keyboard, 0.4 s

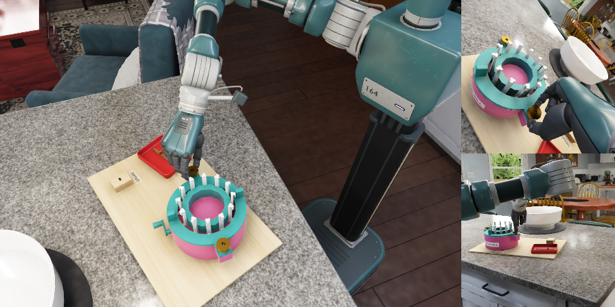R -94 615 495, 2 100 -7, -42 -5 -91, 13, tips 15 27 124, 16 68 125, 6 43 74, -10 40 66, -21 39 59. Base. Camera 721, 0 75 66, 100 1 0

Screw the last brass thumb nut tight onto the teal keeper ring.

> d1 i1 e28 l2 x13 thumb 3 32 -13 index 5 -33 -14 middle 0 -1 -3 ring 0 0 -3 little 0 0 -3
